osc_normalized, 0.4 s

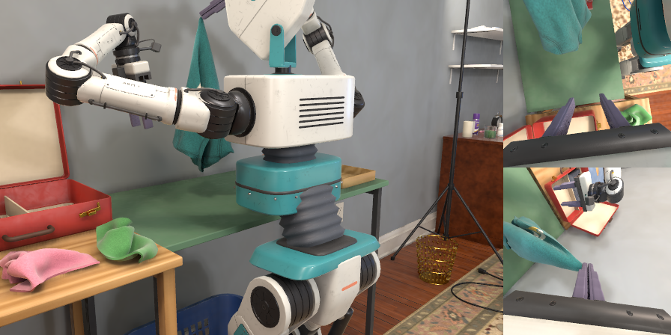R 403 7 606, 67 52 -53, 33 43 84, 1. L 368 255 292, 0 -17 -99, -100 -1 0, 61. Base. Camera -757 835 421, 74 -65 -20, -66 -75 0

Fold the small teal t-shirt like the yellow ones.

[0.000, 0.000, 0.000, 0.000, 0.000, 0.000, 1.00, 0.000, 0.000, 0.000, 0.000, 0.000, 0.000, 0.05, 0.000, 0.000, 0.000]
